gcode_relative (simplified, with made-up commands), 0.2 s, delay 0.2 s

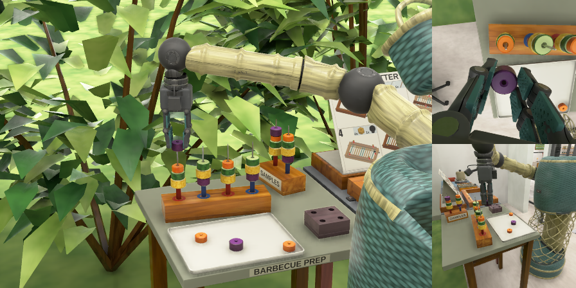R 789 299 246, -1 0 -100, -39 -92 0, 31. Camera -918 760 891, 89 -30 -35, -32 -95 -1

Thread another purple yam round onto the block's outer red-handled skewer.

G91 G1 X7.6 Y-1.1 Z-1.9 A-0.1 B0.0 C0.2 S26.6
